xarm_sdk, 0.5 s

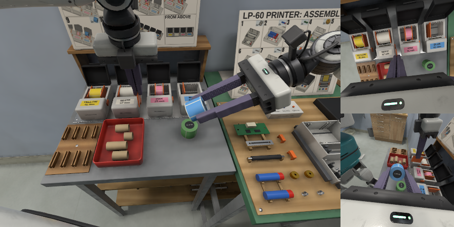R 417 2 151, -24 83 -50, 96 28 0, 50. L 480 188 124, 17 6 -98, 28 -96 -1, 2. Base. Head 12 49. Camera 147 16 427, 65 14 -75, 21 -98 0
right.set_servo_cartesian([416.8, 1.5, 150.9, 179.9, -59.7, 106.3])
right.set_gripper_position(330)
left.set_servo_cartesian([479.8, 187.6, 123.7, -179.4, -10.4, 15.9])
left.set_gripper_position(12)
base.move(0.0, 0.0, 0.0)
head.move(12.2, 48.6)

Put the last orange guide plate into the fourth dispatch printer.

right.set_servo_cartesian([416.9, 1.5, 150.9, 180.0, -59.8, 106.3])
right.set_gripper_position(268)
left.set_servo_cartesian([555.5, 95.5, 123.1, -179.8, -12.6, 16.2])
left.set_gripper_position(3)
